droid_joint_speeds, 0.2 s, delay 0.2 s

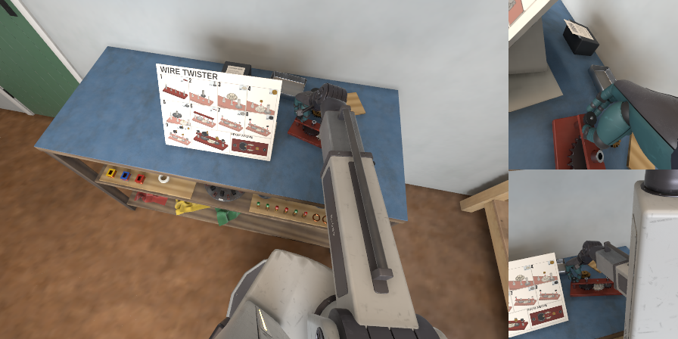R joints -31 82 123 17 -49 -29, 613 408 919, 0 -1 -100, 60 80 -1, 23, tips 14 28 121, 24 66 123, 7 66 123, -8 30 71, -17 31 61. Torso joints 703. Base. Head 34 63. Camera 5 208 1663, 37 26 -89, 57 -82 0

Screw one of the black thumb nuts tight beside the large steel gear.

[0.12, 0.04, 0.229, 0.44, -1.35, -1.98, 0.68, 0.000, 0.000, 0.000, 0.000, 0.008, 0.000, 0.000, 0.006, 0.000, 0.000, 0.000, 0.015, -0.002, -0.001, 0.023, 0.000, 0.000, 0.000, 0.00, 0.00, 0.00]
